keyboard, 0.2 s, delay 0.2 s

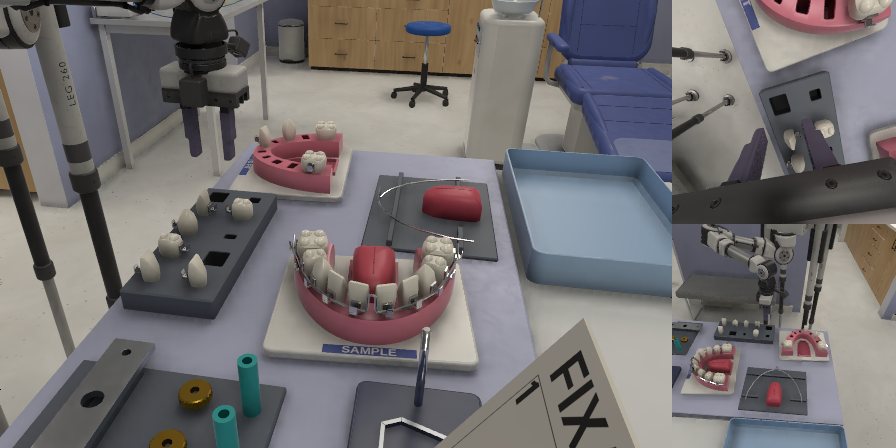R -180 300 750, 0 100 1, 97 0 -23, 42. Base. Camera 414, 0 49 87, 100 -1 0

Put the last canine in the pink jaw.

> a8 f9 s33 q1
